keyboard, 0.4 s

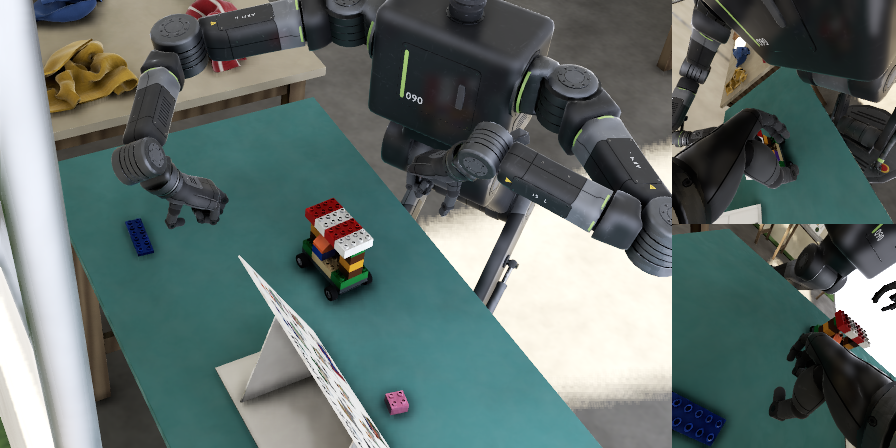R -160 1261 1301, 0 100 0, 89 0 45, 28, tips 16 17 106, 16 77 107, 6 43 74, -10 40 66, -21 39 59. L 268 1138 1270, 0 100 0, 57 0 -82, 44, tips 15 -17 124, 23 -76 126, 7 -77 125, -10 -40 66, -21 -40 59. Base. Camera 1341, 6 69 72, 100 -8 0

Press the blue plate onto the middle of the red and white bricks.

R> a77 f29 w19 e2 x1
